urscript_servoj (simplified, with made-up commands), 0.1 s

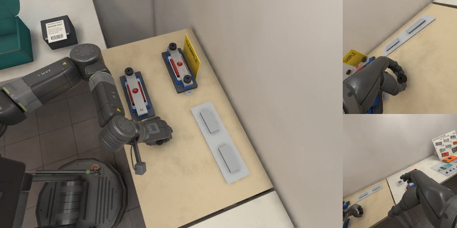R joints 118 79 -54 138 -92 76 -71, 386 -202 1163, 39 70 -60, 89 -44 7, 96, tips 15 -12 123, 21 106 124, 4 106 125, -13 107 122, -28 104 102. L joints 82 46 -69 119 46 -102 84, 511 201 868, 0 0 -100, -92 -38 0, 24, tips 15 -25 124, 24 -64 126, 6 -65 125, -10 -40 59, -21 -40 54. Torso joints 188. Camera 525 40 1525, 5 37 -93, 100 -6 3
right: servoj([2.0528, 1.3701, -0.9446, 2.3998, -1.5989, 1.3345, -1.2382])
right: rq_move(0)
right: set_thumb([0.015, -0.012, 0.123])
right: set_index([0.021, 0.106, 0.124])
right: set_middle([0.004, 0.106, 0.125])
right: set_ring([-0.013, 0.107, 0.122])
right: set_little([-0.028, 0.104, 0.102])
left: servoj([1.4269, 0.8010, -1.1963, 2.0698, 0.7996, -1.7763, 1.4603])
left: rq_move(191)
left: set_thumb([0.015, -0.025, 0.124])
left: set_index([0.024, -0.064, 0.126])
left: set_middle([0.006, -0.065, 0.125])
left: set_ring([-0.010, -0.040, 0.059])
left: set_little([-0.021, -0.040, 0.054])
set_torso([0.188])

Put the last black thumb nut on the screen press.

left: servoj([1.4331, 0.8002, -1.1920, 2.0705, 0.8066, -1.7828, 1.4582])
left: rq_move(231)
left: set_thumb([0.016, -0.037, 0.121])
left: set_index([0.023, -0.059, 0.124])
left: set_middle([0.006, -0.059, 0.123])
left: set_ring([-0.010, -0.040, 0.058])
left: set_little([-0.021, -0.040, 0.053])
